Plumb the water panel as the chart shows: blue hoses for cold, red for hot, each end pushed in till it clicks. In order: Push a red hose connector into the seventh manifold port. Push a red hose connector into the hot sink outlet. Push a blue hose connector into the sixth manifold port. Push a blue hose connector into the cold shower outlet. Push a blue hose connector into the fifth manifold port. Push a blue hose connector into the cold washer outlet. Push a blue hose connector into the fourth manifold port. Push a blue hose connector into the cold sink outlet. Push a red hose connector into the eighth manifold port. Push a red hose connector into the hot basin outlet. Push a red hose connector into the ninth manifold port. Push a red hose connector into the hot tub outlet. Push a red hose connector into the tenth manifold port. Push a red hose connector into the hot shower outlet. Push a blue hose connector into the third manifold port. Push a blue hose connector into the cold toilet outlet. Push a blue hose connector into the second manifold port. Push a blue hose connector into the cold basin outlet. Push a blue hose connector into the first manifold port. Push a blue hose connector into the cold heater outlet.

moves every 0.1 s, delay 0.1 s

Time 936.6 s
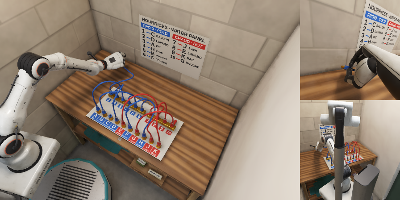C554 R434751525512578562585460535001t525549655i526580657m509564589r486561579l469559572e368648401

R462474492502480498500
R461472490501479497500
R460472487500478496500
R459470482499476493500
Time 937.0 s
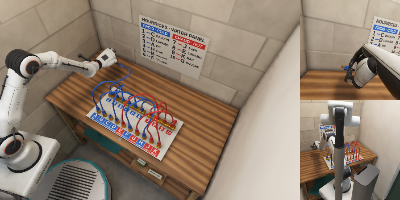C554 R417740521498575566570454555001t525549655i526580657m509564589r486561579l469559572e365637392

R459470477498474491500
R462469472498473488500
R465467465498472485500
R470468458498472482500
